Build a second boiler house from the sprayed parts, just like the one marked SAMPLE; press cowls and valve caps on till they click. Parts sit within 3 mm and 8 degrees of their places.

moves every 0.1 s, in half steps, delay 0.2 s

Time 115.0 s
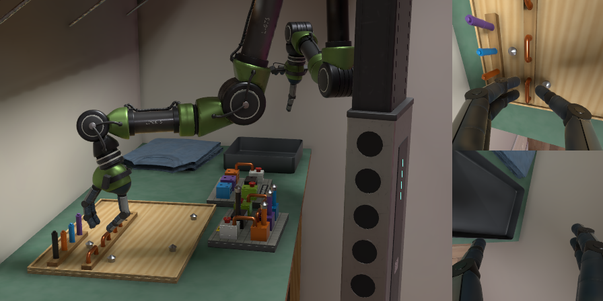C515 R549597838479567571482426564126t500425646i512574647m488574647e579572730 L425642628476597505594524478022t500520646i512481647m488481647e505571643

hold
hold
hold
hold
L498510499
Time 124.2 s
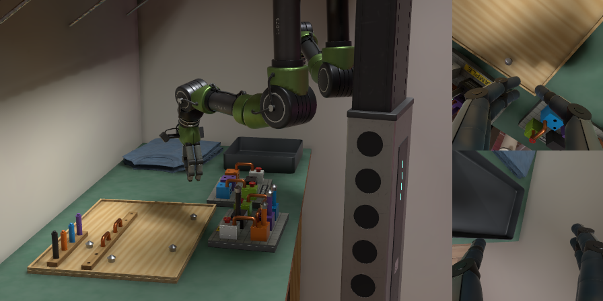C515 R549597838479567571482426564126t500425646i512574647m488574647e579572730 L472637710507599486463516592022t500520646i512481647m488481647e535574641

L378510351504430509500
L383508348505430511500
L390508342505430511500
L397508338503430512500
L403508337503432512500
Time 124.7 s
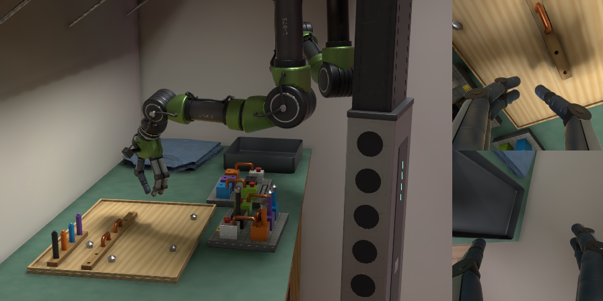C515 R549597838479567571482426564126t500425646i512574647m488574647e579572730 L447639683508600495425509566022t500520646i512481647m488481647e536574644

L418518345501436510500
L432528360501444510500
L453540396500458508500
L470544431500474506500
L487534464497486503500
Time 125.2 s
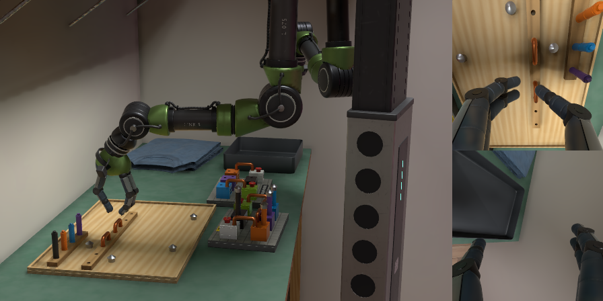C515 R549597838479567571482426564126t500425646i512574647m488574647e579572730 L429641653503600501404502527022t500520646i512481647m488481647e530574647

hold
L499506494
hold
hold
hold
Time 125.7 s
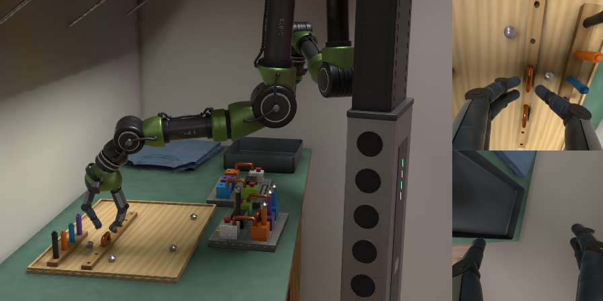C515 R549597838479567571482426564126t500425646i512574647m488574647e579572730 L425647645501600500401501516022t500520646i512481647m488481647e527574646

L501510498500500502500
L500518498
L500526498
L500528498
L501526498
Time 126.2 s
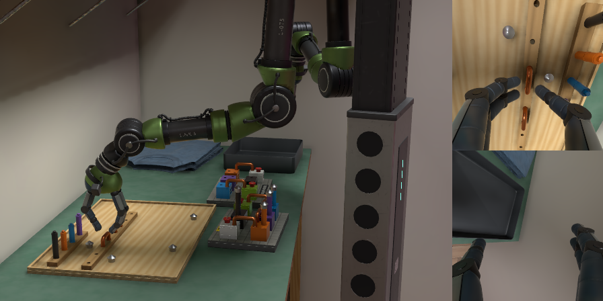C515 R549597838479567571482426564126t500425646i512574647m488574647e579572730 L425649645500600500401500516022t500520646i512481647m488481647e526574646

L502520500
L502512500
hold
hold
hold
